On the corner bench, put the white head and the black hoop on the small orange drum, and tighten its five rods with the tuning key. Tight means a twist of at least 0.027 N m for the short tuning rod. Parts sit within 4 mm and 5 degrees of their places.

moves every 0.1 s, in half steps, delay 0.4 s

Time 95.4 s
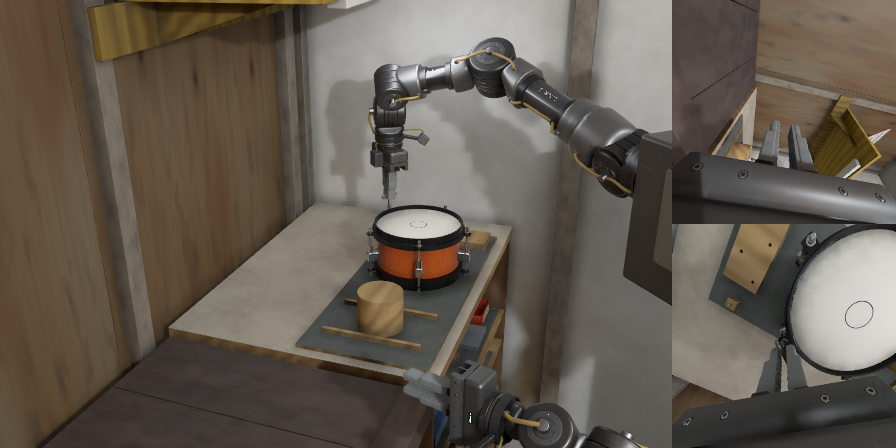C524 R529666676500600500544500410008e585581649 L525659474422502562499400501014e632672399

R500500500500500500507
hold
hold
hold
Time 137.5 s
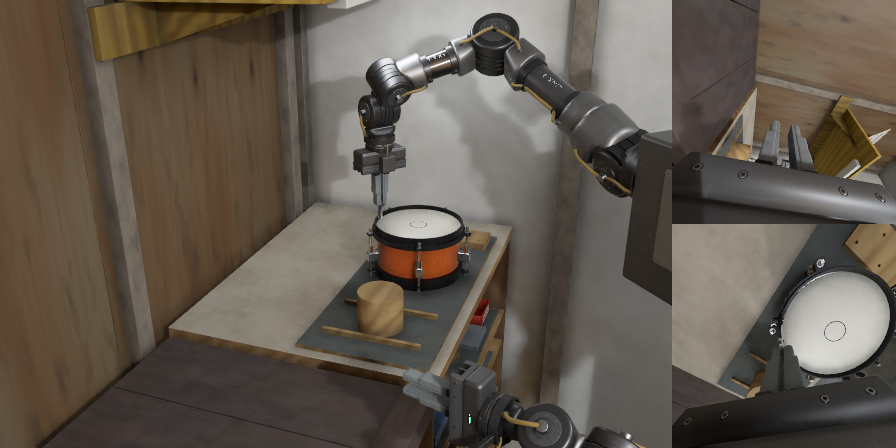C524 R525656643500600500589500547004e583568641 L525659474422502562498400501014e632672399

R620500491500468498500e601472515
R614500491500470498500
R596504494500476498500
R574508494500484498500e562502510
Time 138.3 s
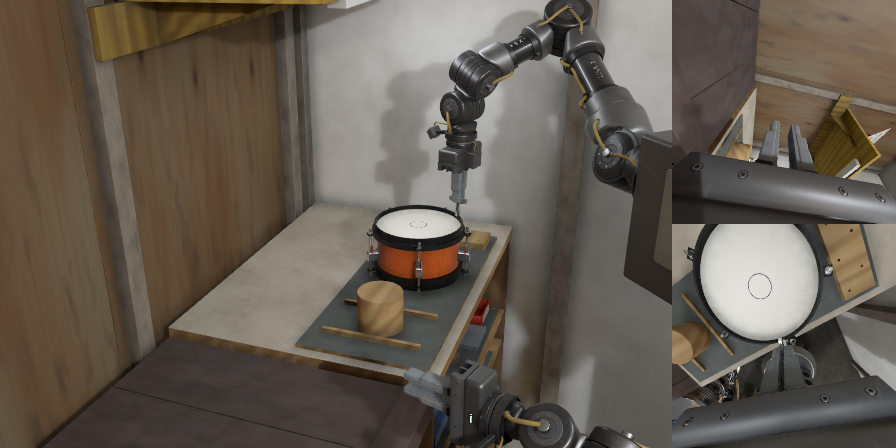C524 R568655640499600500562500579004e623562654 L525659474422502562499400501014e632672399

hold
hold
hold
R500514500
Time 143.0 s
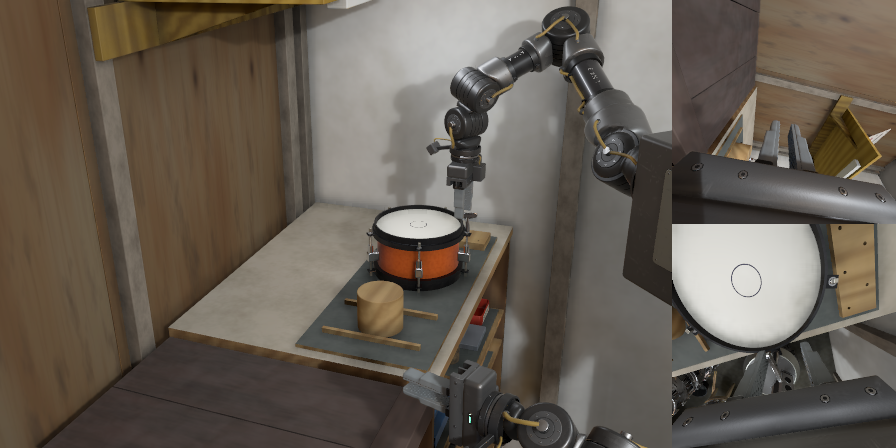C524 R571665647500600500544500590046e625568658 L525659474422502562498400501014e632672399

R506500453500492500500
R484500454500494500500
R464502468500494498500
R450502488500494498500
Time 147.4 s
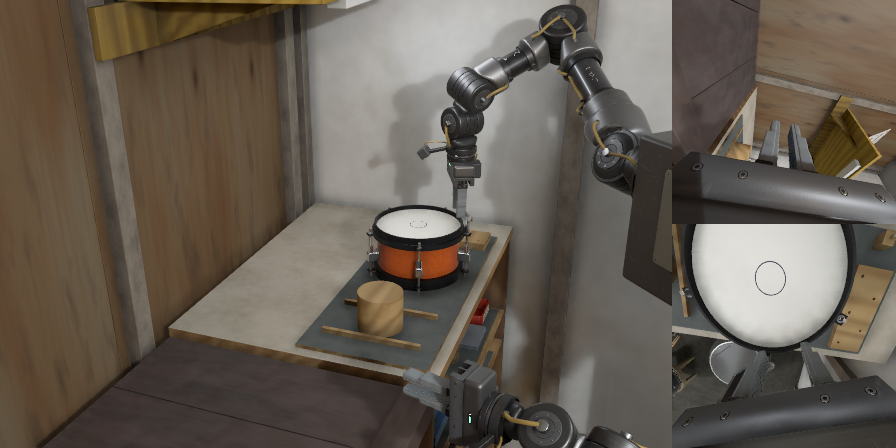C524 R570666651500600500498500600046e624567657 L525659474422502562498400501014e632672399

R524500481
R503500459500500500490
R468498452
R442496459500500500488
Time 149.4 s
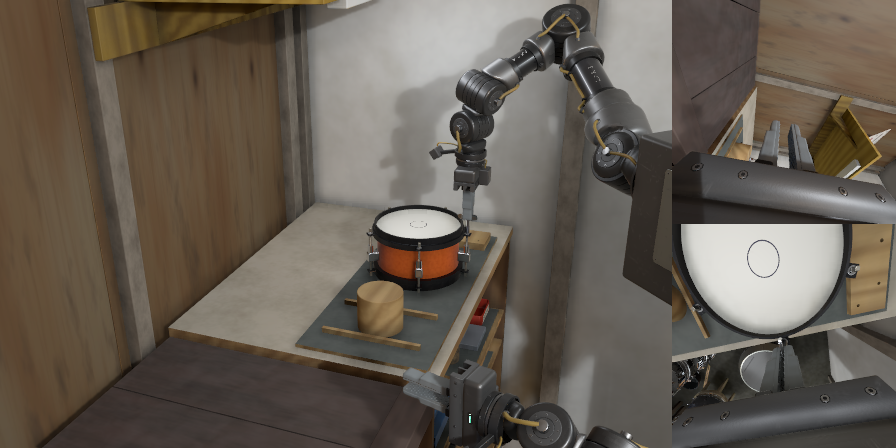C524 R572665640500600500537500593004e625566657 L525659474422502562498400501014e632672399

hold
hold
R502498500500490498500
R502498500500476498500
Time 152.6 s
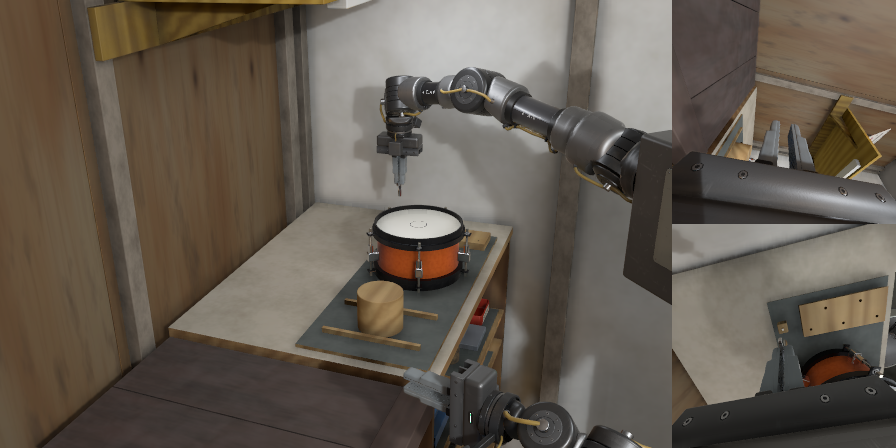C524 R538670707501600500593499464004e577595648 L525659474422502562499400501014e632672399

hold
hold
hold
hold
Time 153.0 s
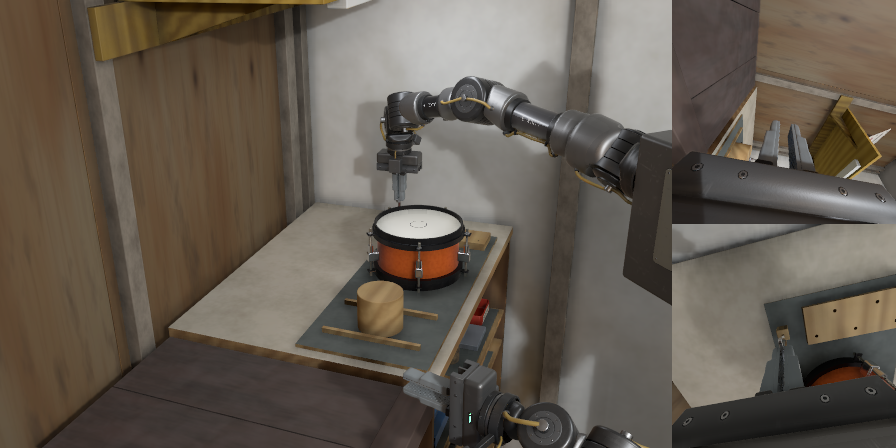C524 R538680707501600500593499464004e578600650 L525659474422502562498400501014e632672399

hold
R500514498502500500500
R498526498
R500526500
R500518502
R500514500
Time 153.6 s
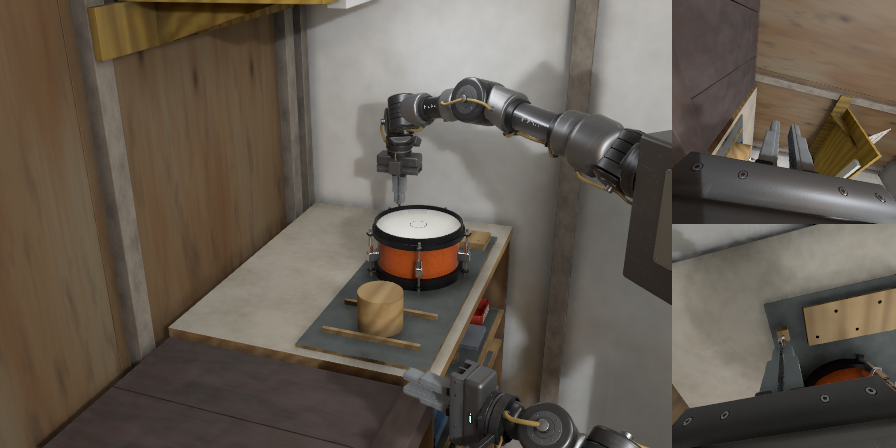C524 R538681707500600500593500464004e578600650 L525659474422502562499400501014e632672399

R500512500
hold
hold
hold
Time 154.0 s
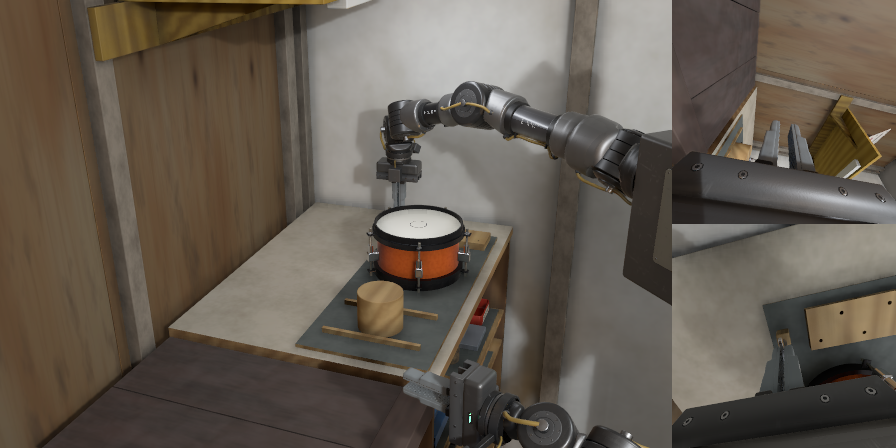C524 R538686707501600501593500464004e578603650 L525659474422502562498400501014e632672399

R502502500
R502506500500500500518
hold
hold
hold
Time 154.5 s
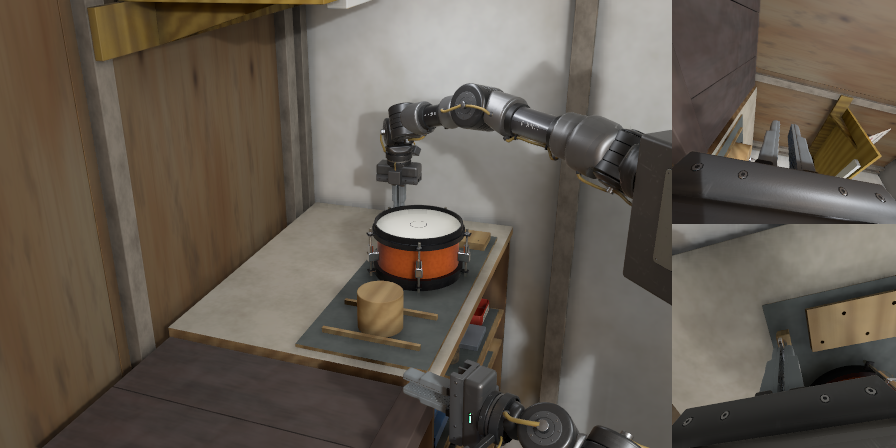C524 R537687707500600500593500464004e578604650 L525659474422502562499400501014e632672399

R500496498
R500478498
R500456500
R500428500
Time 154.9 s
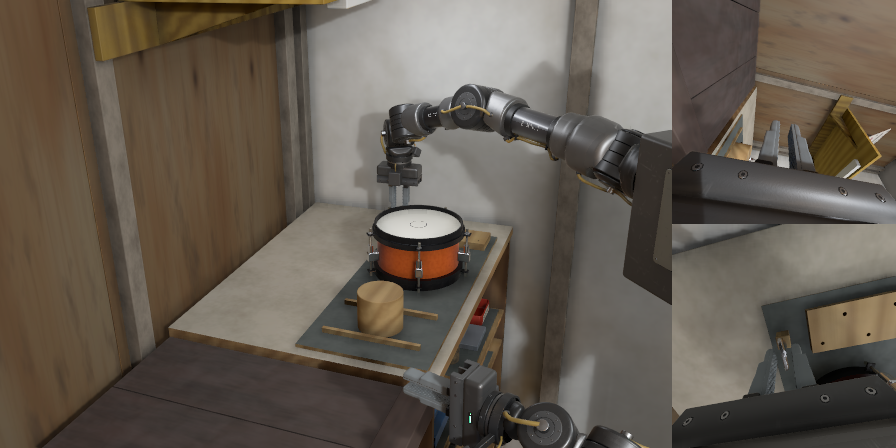C524 R538688708500600500593500464022e578604650 L525659474422502562499400501014e632672399

R502412498
R509404495
R521406491
R540418483e533434504
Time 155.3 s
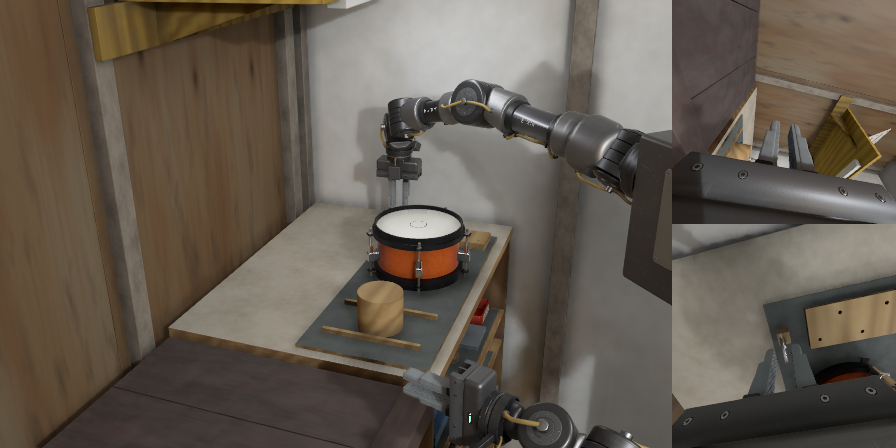C524 R538682708500600500593500464022e578602650 L525659474422502562499400501014e632672399

R557432476e554432513
R567444471e576436522
R569452471e590440525
R561460474e583446517
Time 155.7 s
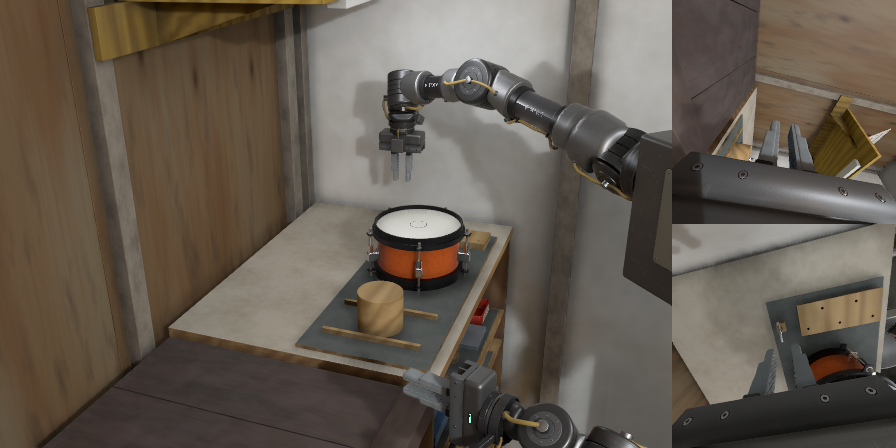C524 R540663706500600501593500464022e579590649 L525659474422502562499400501014e632672399

R538478485
hold
hold
R498502500
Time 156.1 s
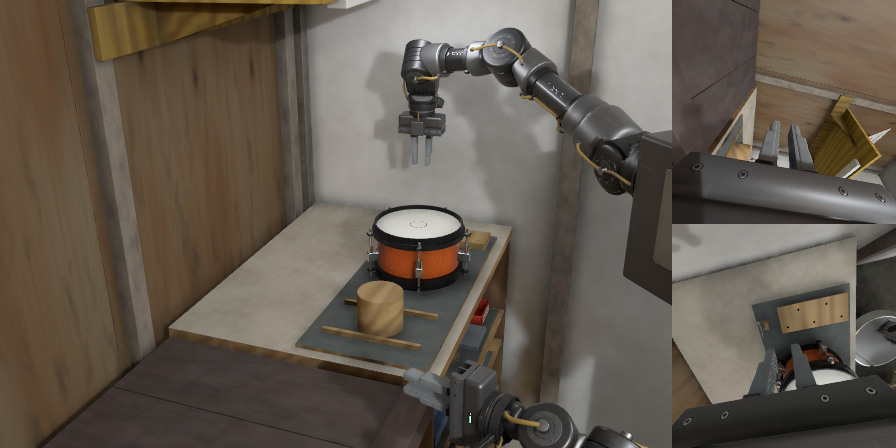C524 R553652701499600501593501464022e594577653 L525659474422502562499400501014e632672399

hold
hold
hold
hold
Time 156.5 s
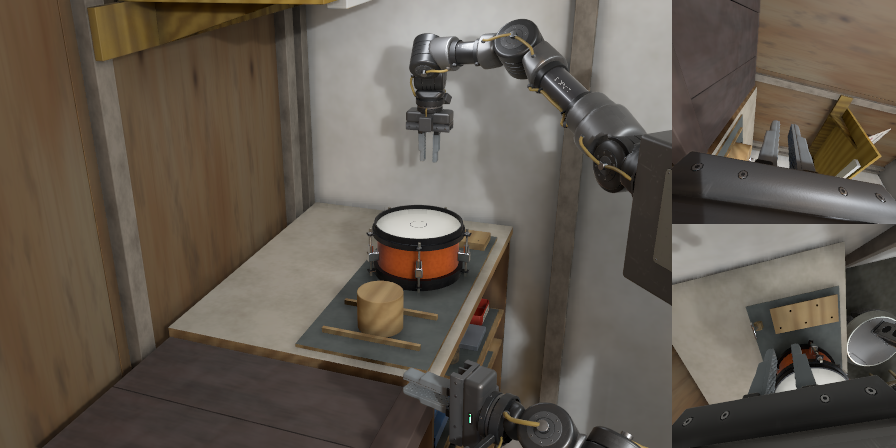C524 R556650700500600500593500464022e600573654 L525659474422502562498400501014e632672399

hold
hold
hold
hold
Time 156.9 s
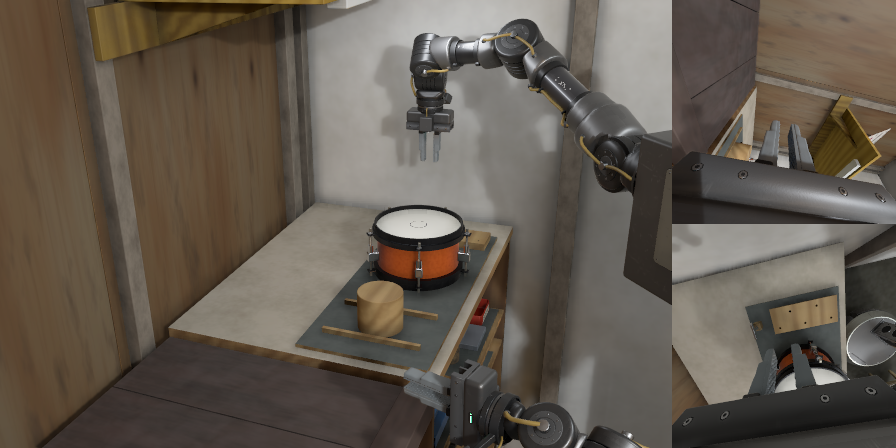C524 R556650700500600500593500464022e600573654 L525659474422502562499400501014e632672399

hold
hold
hold
hold
hold
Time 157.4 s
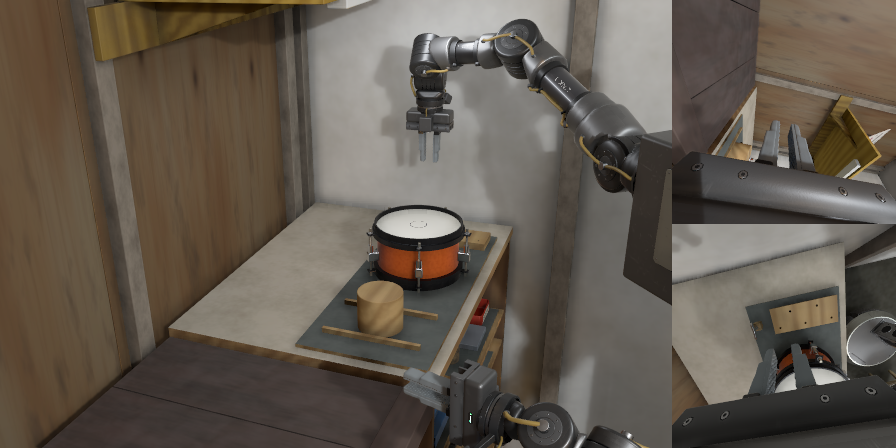C524 R556650700500600500593500464022e600573654 L525659474422502562499400501014e632672399

hold
hold
hold
hold
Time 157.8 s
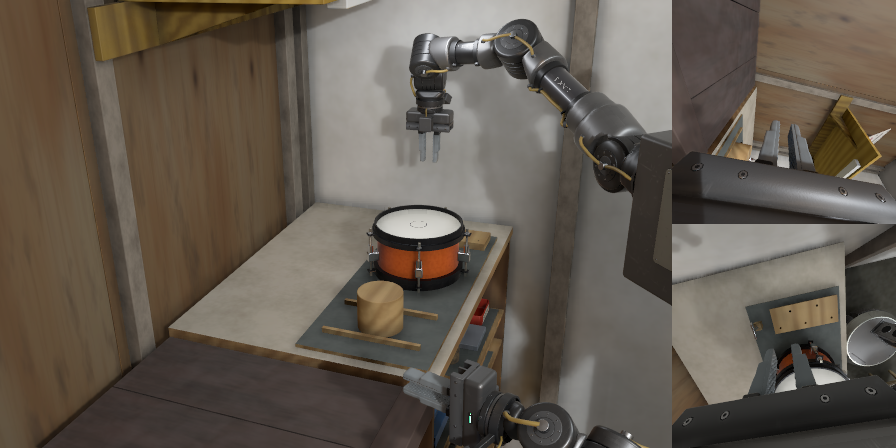C524 R556650700500600500593500464022e600573654 L525659474422502562499400501014e632672399

done
